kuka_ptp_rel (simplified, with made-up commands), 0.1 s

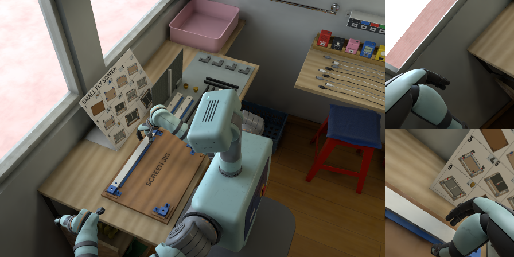R joints 23 13 5 102 45 -109 51, 508 -266 70, -10 13 -99, 98 -17 -12, 45, tips 13 11 104, 17 68 105, 3 69 105. L joints 44 65 -49 114 55 -76 85, 516 253 130, 10 -1 -99, -99 0 -10, 81, tips 13 10 103, 18 -89 104, 3 -90 105. Torso joints 287. Base. Camera -144 632 1384, 28 -60 -75, -91 -42 0

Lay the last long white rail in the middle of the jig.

R: PTP_REL {A1 -0.75, A2 -0.25, A3 1.30, A4 0.82, A5 -1.57, A6 -0.78, A7 2.70}
R: GRIP(45.6)
L: PTP_REL {A1 0.00, A2 0.00, A3 0.00, A4 -0.04, A5 0.00, A6 0.05, A7 -0.04}
